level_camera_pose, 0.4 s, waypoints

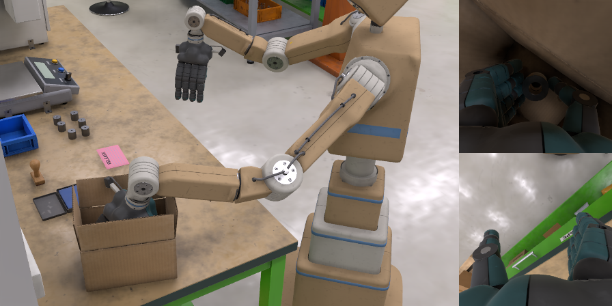R -106 1023 2019, 0 100 0, -25 0 -97, 156, tips 0 -96 181, 43 93 184, 14 93 184, -14 93 184, -43 93 184. L -253 1046 1136, -27 95 17, 67 6 74, 51, tips 0 41 180, 43 -36 183, 14 -36 183, -14 -36 183, -43 -36 183. Camera 1089, 1 55 83, 100 -2 0
R473756755500600500475500403156t500500500i500500500m500500500r500500500l500500500 L437761534473595517567506574051t500500500i500500500m500500500r500500500l500500500

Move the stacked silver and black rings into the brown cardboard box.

L437762534473595518567505574065t500507500i500493501m500493501r500493501l500490501
